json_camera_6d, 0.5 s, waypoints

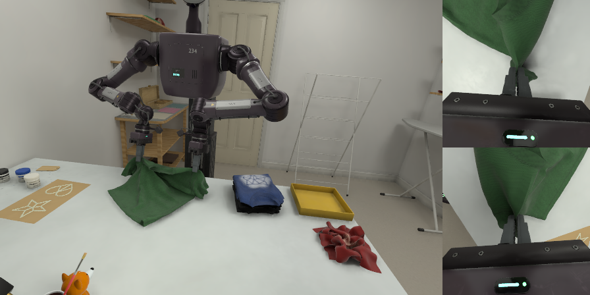R -373 51 1028, -14 99 9, -23 6 -97, 4. L -111 92 971, -14 99 9, 23 -6 97, 3. Base. Camera 548, 7 -94 -34
{"right": {"position": [-0.373, 0.051, 1.028], "rotation": [0.963, 0.154, -0.220, -0.231, 0.059, -0.971], "gripper": 0.004}, "left": {"position": [-0.111, 0.092, 0.971], "rotation": [-0.963, -0.155, 0.219, 0.230, -0.056, 0.972], "gripper": 0.003}, "base": [0.000, 0.000, 0.000]}

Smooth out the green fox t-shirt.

{"right": {"position": [-0.371, 0.071, 1.052], "rotation": [0.963, 0.158, -0.218, -0.231, 0.068, -0.971], "gripper": 0.002}, "left": {"position": [-0.111, 0.098, 0.981], "rotation": [-0.963, -0.155, 0.218, 0.229, -0.055, 0.972], "gripper": 0.000}, "base": [0.000, 0.000, 0.000]}
